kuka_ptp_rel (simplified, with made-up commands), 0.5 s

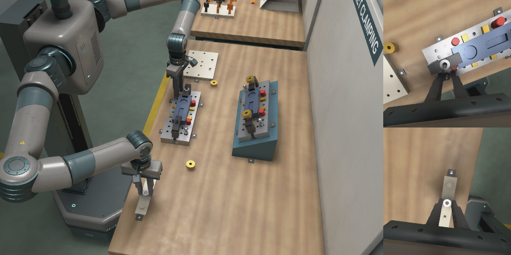R joints 98 76 -112 125 -97 77 -41, 445 -424 880, 0 0 -100, -100 0 0, 28. L joints 97 33 -108 128 -94 75 -101, 455 121 901, 0 0 -100, -26 -97 0, 27. Torso joints 697. Base. Camera 720 -1077 1936, -11 68 -72, 98 17 1

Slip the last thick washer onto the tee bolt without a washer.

R: PTP_REL {A1 1.78, A2 -0.01, A3 -0.50, A4 0.12, A5 1.05, A6 0.79, A7 -0.11}
R: GRIP(0.0)
L: PTP_REL {A1 5.62, A2 1.53, A3 3.58, A4 -0.28, A5 8.07, A6 2.80, A7 -3.05}
